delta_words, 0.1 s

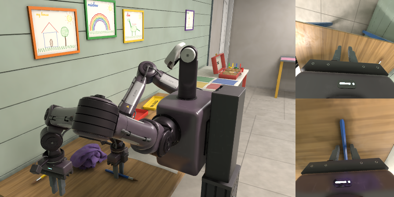R -137 693 982, 0 100 0, 47 0 88, 34. L -317 575 712, 0 100 0, -93 0 36, 22. Base. Camera 1486, 0 31 95, 100 0 0

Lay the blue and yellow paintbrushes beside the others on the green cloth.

R right 0 tipaway 0 close 5 L right 0 B500500500
